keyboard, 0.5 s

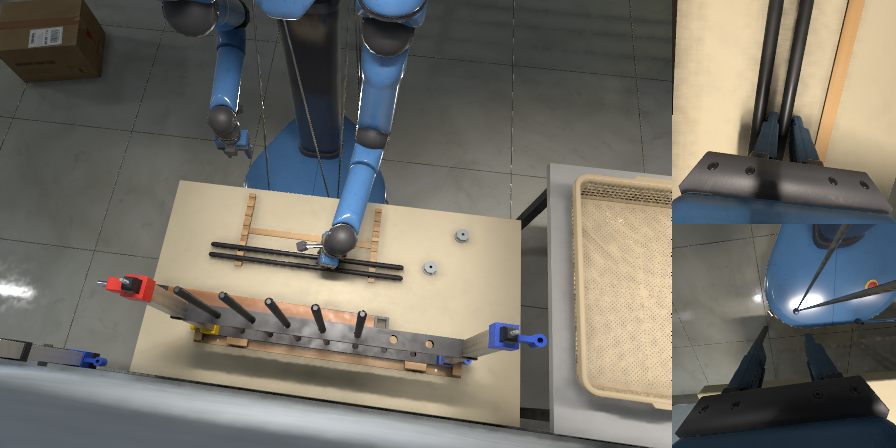R -331 1372 730, 1 100 7, 100 -1 -5, 54. L -64 1390 387, -28 96 4, 13 0 99, 20. Base. Camera 2010, -1 94 33, 100 2 0

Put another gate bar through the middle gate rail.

L> r22 x20
